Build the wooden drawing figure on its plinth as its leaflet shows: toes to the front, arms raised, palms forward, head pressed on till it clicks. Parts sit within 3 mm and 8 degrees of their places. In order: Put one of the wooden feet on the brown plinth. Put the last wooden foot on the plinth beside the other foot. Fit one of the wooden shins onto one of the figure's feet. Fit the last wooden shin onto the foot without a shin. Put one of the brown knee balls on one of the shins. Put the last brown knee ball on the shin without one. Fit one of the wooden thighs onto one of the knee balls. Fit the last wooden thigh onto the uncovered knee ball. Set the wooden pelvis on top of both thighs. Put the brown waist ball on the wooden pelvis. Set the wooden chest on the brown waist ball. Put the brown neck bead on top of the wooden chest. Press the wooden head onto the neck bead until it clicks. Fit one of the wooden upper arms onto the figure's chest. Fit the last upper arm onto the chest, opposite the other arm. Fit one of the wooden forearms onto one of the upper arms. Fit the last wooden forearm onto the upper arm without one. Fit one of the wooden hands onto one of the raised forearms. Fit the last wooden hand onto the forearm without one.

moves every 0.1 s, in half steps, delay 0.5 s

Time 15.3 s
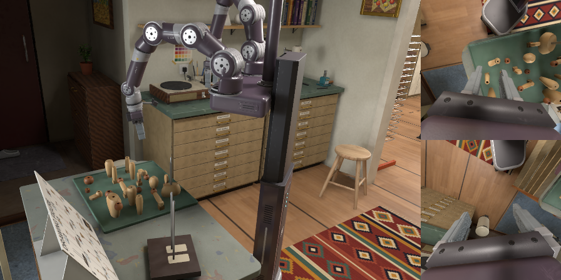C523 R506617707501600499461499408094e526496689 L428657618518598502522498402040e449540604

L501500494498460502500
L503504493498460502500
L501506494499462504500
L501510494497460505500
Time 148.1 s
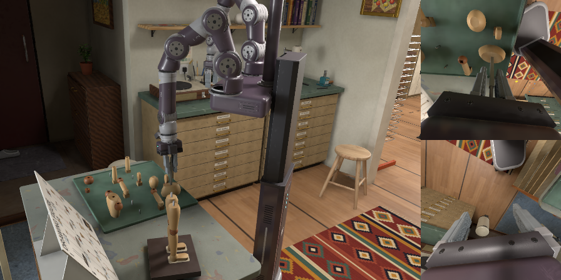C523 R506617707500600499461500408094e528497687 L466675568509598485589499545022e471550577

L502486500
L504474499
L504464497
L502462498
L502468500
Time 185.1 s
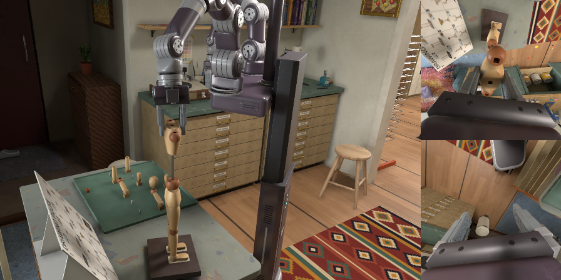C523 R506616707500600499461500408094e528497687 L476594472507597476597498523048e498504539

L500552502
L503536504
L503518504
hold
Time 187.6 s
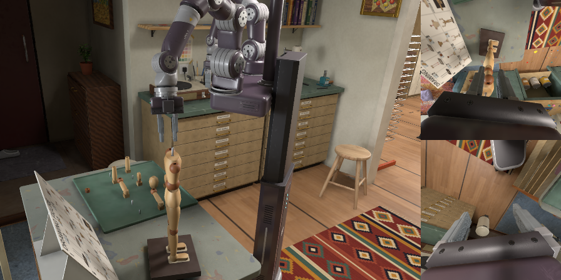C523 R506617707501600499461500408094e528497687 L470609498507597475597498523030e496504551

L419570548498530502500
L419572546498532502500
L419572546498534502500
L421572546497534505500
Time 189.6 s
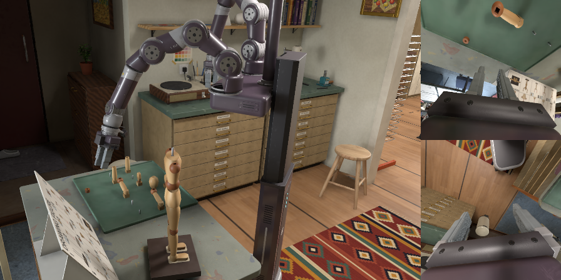C523 R506617707500600499461500408094e528497687 L398665556478593470577498436030e448556575

L487526506
L494516503500502502500
L500512502
L500508500
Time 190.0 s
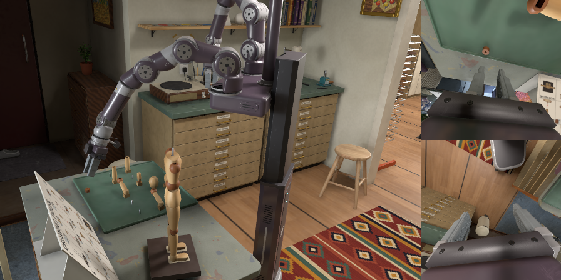C523 R506617707500600499461500408094e528497687 L382679565470592474561498421030e443574579

hold
L502504500
hold
hold
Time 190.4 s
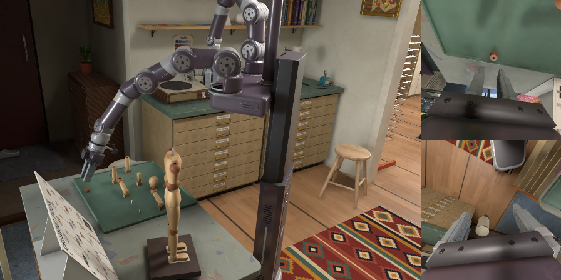C523 R506617707500600499461500408094e528497687 L377687568467591477556499417030e443583580

hold
hold
hold
hold
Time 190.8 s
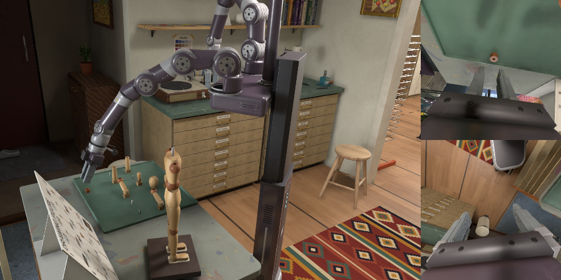C523 R506617707501600499461500408094e528497687 L376688568466591477556499417030e443585580

L504500499
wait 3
L503520495
L503538493
L503546493
L499544496498502502500
L500538498e512548498
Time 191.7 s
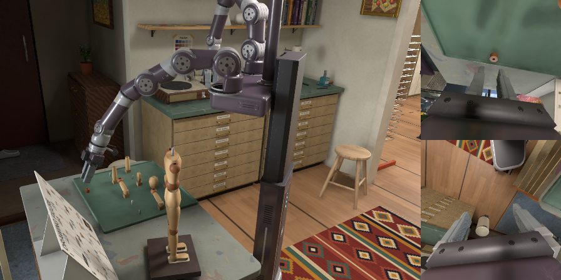C523 R506617707501600499461500408094e528497687 L377688568466591477555500417030e443584579

Re500500500 L502526500
L502514500
hold
hold
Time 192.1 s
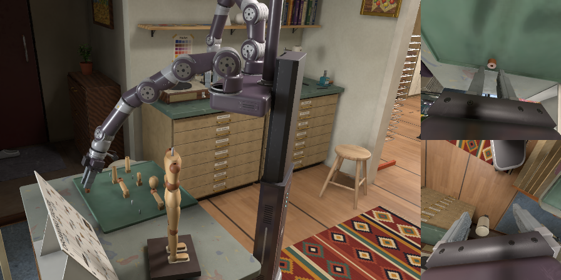C523 R506617707500600499461500408094e528497687 L377695567466591477555499417030e444592579

L500500500500500500484
hold
hold
hold
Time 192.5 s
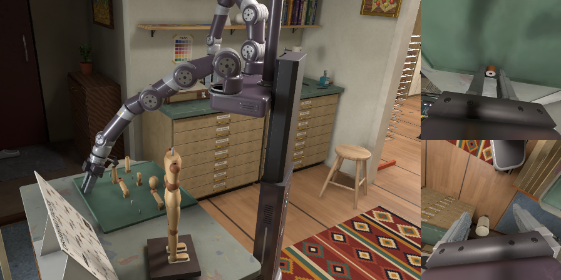C523 R506616707501600499461500408094e528497687 L377700567466591477555499416030e447599579

L502500500
L502492500
L502484500
L502472500
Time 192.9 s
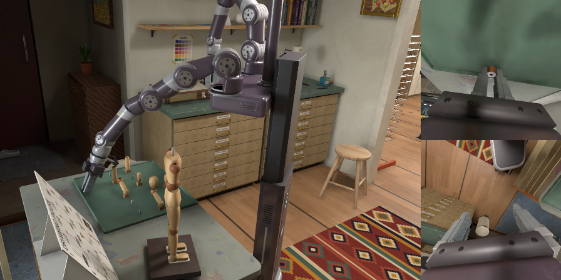C523 R506617707501600499461500408094e528497687 L377700567466591477555499416019e447600579

L504464499
L502460500
L504466499
L504478499
L502490500
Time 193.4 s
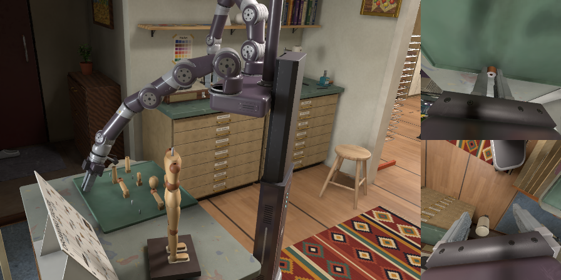C523 R506617707501600499461500408094e528497687 L377698567465591477555499416019e446597579

hold
hold
L504474497
L507446493500498500500
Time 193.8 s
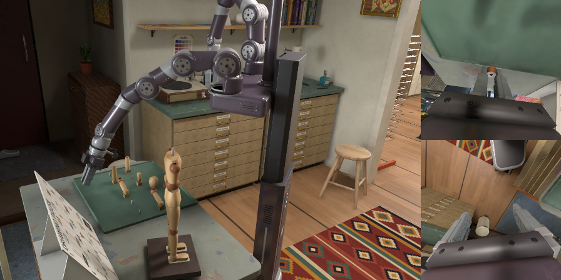C523 R506617707501600499461500408094e528497687 L377690567465591477555499416019e444588579

L521426470500494500500
L536422447500492500500
L545418433500490500500
L551420428500488498500
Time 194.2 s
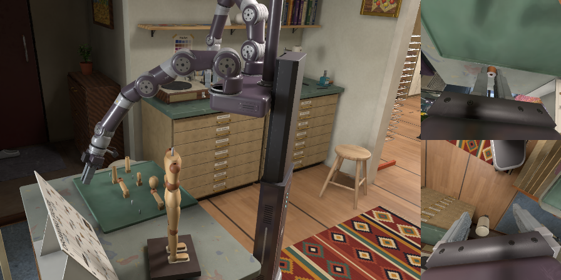C523 R506617707501600499461500408094e528497687 L377689567466591477555499416019e443586579

L552422426500486498500
L552422426500486498500
L553424428500486498500
L555424428500486498500
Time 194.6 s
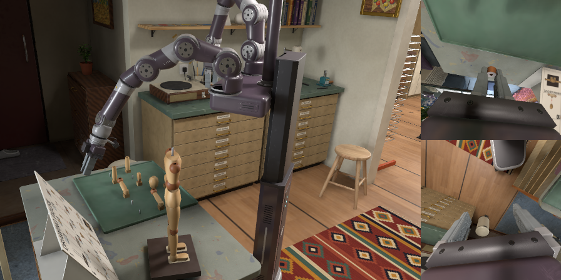C523 R506617707501600499461500408094e528497687 L381674559465591476558500418019e444570576

Re504498497 L556424426500486498500e528416461
L559426427500488498500
L561428427500488498500
L563430428500486498500
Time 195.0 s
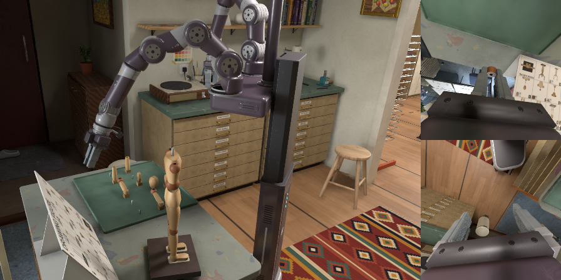C523 R506617707501600499461500408094e528497687 L390659546467591473564500423019e450552568

L565430428498486498500
L569432429498486498500
L571434429500484498500
L573438431500484498500
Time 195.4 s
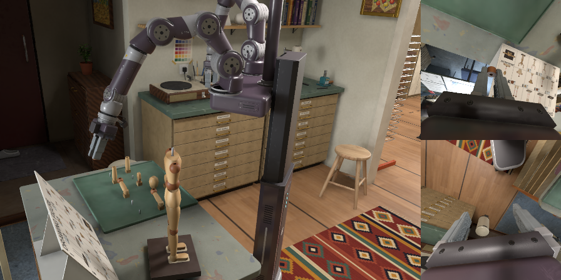C523 R506617707501600499461500408094e528497687 L402641530470591471571500430019e457535560

L577440430500484498500
L579442430500484498500
L582446431500484498500
L586450433498484498500
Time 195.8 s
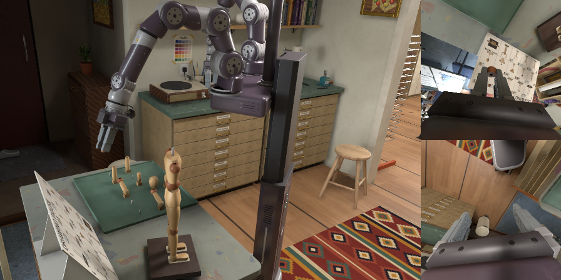C523 R506617707501600499461500408094e528497687 L415627515473591467578500437019e467521553

L590454434498484500500
L593456436500484498500
L594458435500482498500
L595460437500482498500
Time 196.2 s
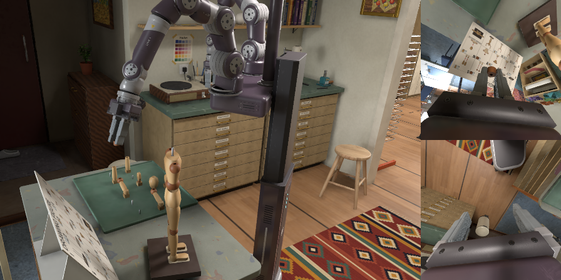C523 R506617707501600499461500408094e528497687 L430614501477591465584500446019e476509548

L597462439498482498500
L596466443498484498500
L587476449500484498500
L574488457500486498500
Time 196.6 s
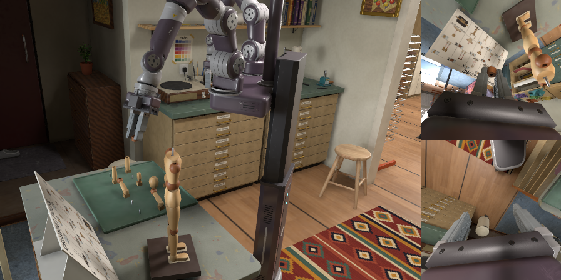C523 R506617707500600499461500408094e528497687 L448605487481591463589500455019e487500543

L548504474
L522512488
L508514497
L504510499500498500500
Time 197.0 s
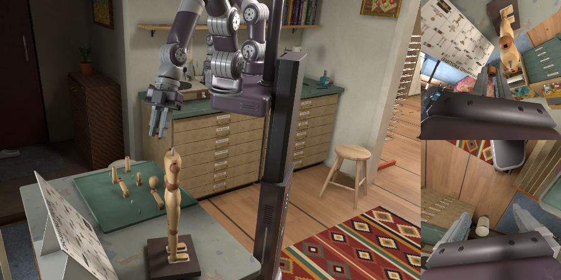C523 R506616707500600499461500408094e528497687 L467597475486591460594500466019e497496541

L502506502
L502504502
hold
hold
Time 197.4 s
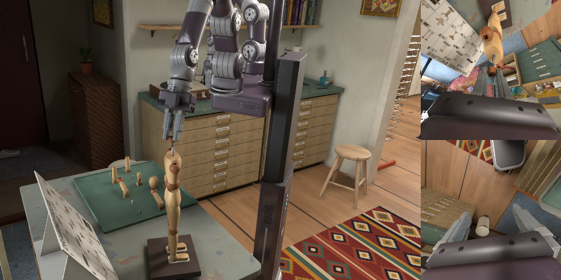C523 R506616707500600499461500408094e528497687 L475598470488591460596499471019e501496538

hold
hold
hold
hold
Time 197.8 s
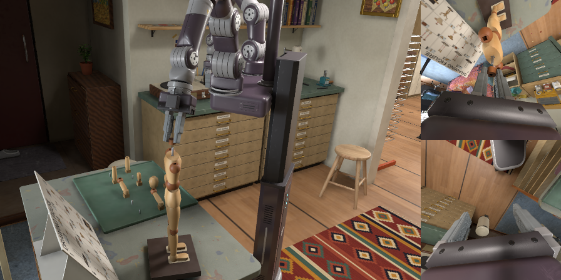C523 R506616707500600499461500408094e528497687 L476599470489591460596499471019e500496537

L500502502
hold
L501502504
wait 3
L500504502
L500508502
L500510502
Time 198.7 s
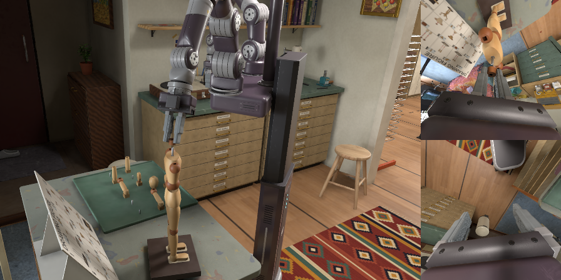C523 R506616707500600499461500408094e528497687 L475599471489591460596499471019e500497537

L503512504
L503514504
L503514504
L500512502
L500512502
L500512502
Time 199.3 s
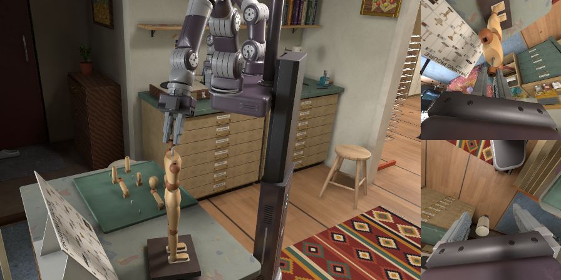C523 R506616707500600499461500408094e528497687 L475600471489591460596499471019e500497537

L502512502
L502512502
L500512502
L500512502
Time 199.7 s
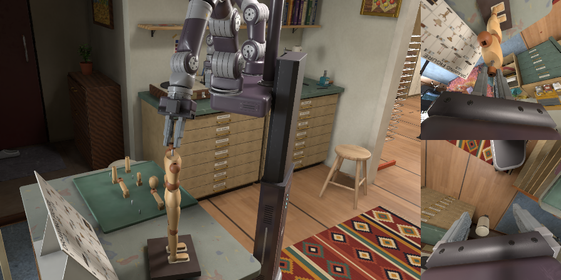C523 R506616707500600499461500408094e528497687 L475603471489591460596499471019e500498536

L500512502
L502512502
L503514504
L501510504
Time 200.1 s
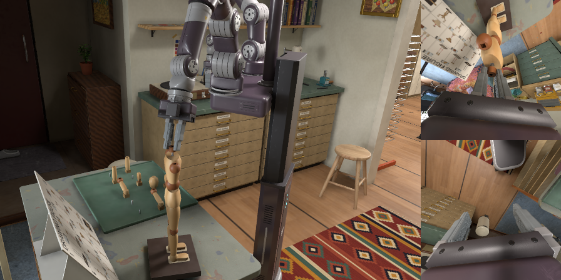C523 R506616707500600499461500408094e528497687 L476605471489591460596499471019e499499534

L500506502
hold
hold
L500502502
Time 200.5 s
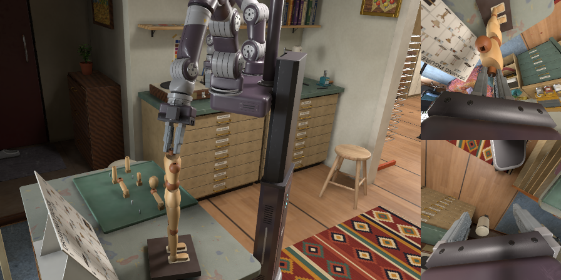C523 R506616707500600499461500408094e528497687 L476607471489591460596499471019e499501533

hold
hold
hold
hold
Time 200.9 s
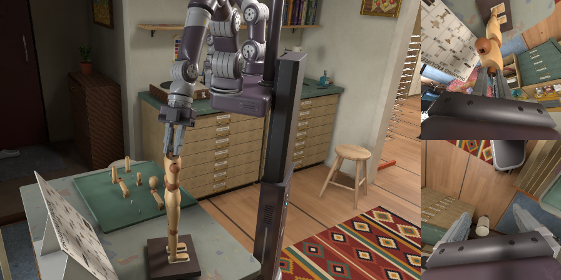C523 R506617707500600499461500408094e528497687 L476608471489591460596499471019e499502533

L500502502500500500510
L500502502500500500508
hold
hold
hold
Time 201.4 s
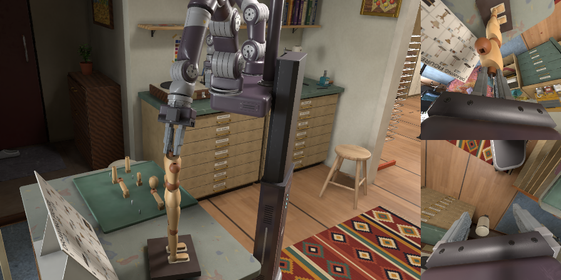C523 R506616707500600499461500408094e528497687 L476608471489591460596499471019e499501533

hold
L508490521
L513480542
L517472562500502500500
L513476575
L501494587502504500500
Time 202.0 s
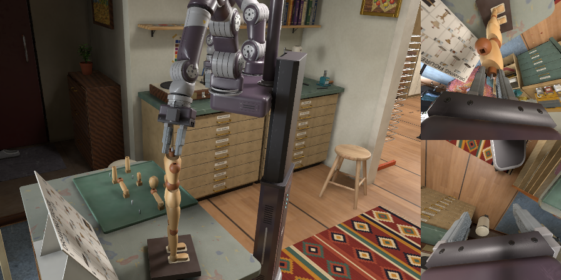C523 R506616707500600499461500408094e528497687 L475608471489591460596499471027e499501533

L485518592504506499529
L470546586504508499500
L457566580506510499500
L450578577506510499500
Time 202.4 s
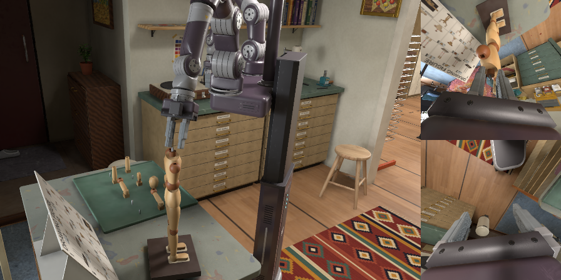C523 R506616707501600500461500408094e528497687 L477606476489591460596499471027e501497540

Re500498500 L448580578506512499500e475552518
Re498498500 L450578577506512499500e469550511
L450578577506512499500
Re500498500 L450578577506510499500e466554514
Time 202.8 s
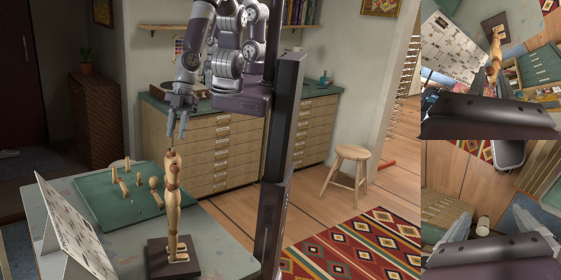C523 R506617707500600499461500408094e528497687 L475607495487591461595499467027e503499553

Re498498500 L450576577506510499500e457550509
L450578575506512499500
L450578575506512499500
L450576575506512499500e441552512
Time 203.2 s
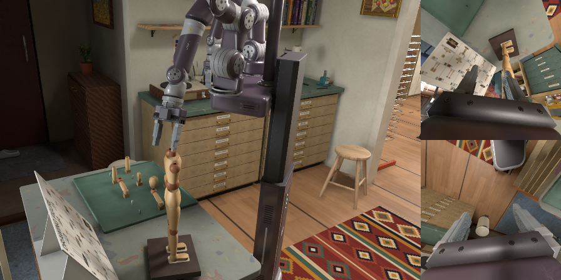C523 R506616707501600499461500408094e528497687 L465622511486593465592499460056e499511558

Re498498500 L450576575506512499500e434548515
Re498498500 L450576577506512499500e435554521
Re498498500 L450576577506512501500e436556527
L452574575506510501500
